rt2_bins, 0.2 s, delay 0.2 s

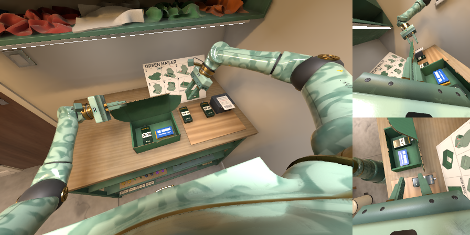R 503 -218 1107, -1 52 -85, 100 0 -1, 36. L 507 95 1132, 1 -100 1, -71 -1 -70, 2. Base. Camera 95 -23 1514, 57 -18 -80, -30 -95 0

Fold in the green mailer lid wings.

0 143 131 130 136 127 127 173 125 128 118 128 65 129 255 128 128 128
